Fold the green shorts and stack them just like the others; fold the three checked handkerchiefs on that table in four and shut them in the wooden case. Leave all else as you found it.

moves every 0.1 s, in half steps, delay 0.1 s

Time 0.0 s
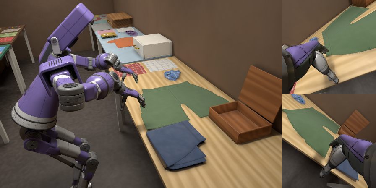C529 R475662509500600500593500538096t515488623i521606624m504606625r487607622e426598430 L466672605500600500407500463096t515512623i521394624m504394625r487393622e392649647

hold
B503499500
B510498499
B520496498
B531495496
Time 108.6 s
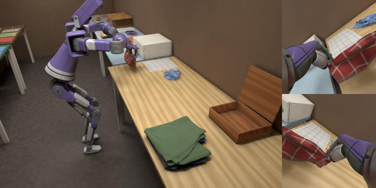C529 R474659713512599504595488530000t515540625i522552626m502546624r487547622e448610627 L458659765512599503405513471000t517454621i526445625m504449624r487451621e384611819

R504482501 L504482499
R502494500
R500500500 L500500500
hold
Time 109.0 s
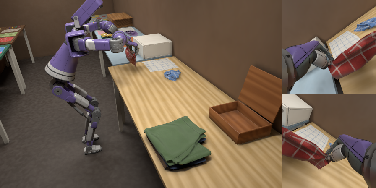C529 R475656713513599504595486530000t515540625i522552626m502546624r487547622e448609627 L458656765513599504405513470000t517454621i526445625m504449624r487451621e384610818

hold
hold
hold
hold
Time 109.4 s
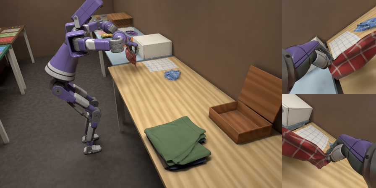C529 R474656713513599504595486530000t515540625i522552626m502546624r487547622e448609627 L458656765513599504405513471000t517454621i526445625m504449624r487451621e384610818

hold
hold
hold
hold
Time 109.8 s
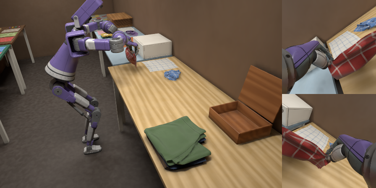C529 R474656713513599504595486530000t515540625i522552626m502546624r487547622e448609627 L458656765513599504405513471000t517454621i526445625m504449624r487451621e384610818

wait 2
R510504503 L510504503502500498500
R521510505e502502504 L521510507
R530518510502500498500e503504508 L530520510500500498500e509504495
R536524514501500496500e505510509 L536526512500500498500
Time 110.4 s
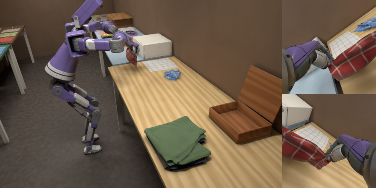C529 R478657714513599504595486530000t515540625i522552626m502546624r487547622e448609628 L461657766514599504406514471000t517454621i526445625m504449624r487451621e386611818

R534534510501500496500e503518510 L532532510501500496500
R521540505501500494500e501526506 L519540508503500494500
R500540500503500494500e498526500 L500538500503500492500
R479542493503500494500e497524490 L479542493501500494500
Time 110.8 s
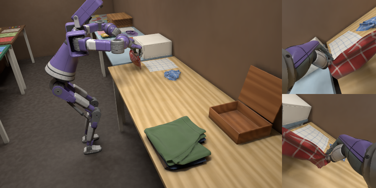C529 R483665716517598505594482529000t515540625i522552626m502546624r487547622e449614630 L467665768517598506406518471000t517454621i526445625m504449624r487451621e387615817

R466538488503500492500 L466538490501500492500
R460534487503500492500 L460534489503500492500
R458526487503500492500 L458528487503500492500
R456528487501500494500 L458528485503500494500
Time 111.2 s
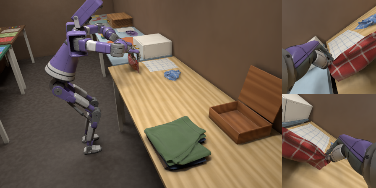C529 R476673713523597507593476529000t515540625i522552626m503546624r487547622e447620627 L460673766523597507407524471000t517454621i526445625m504449624r487451621e383621818

R458530487501500494500 L458528487503500494500
R460532487503500492500e494524497 L458532487503500494500e488522502
R460532487503502492500e494524499 L460532487501500492500e490522499
R462532487501502494500e494528501 L462532487501500492500
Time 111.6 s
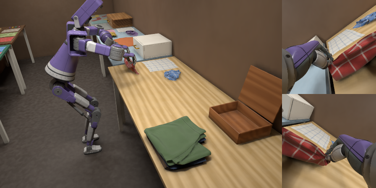C529 R467679711529595509591470528000t515540625i522552626m503546624r487547622e446625626 L451679763529595509409530472000t517454621i526445625m504448624r487451621e381626819

R462534487501500494500e494530499 L462536489503500494500
R462536489503498492500 L462536487503500494500
R462536489503500492500 L462534487503500492500
R462536489503500492500 L462536489503500492500
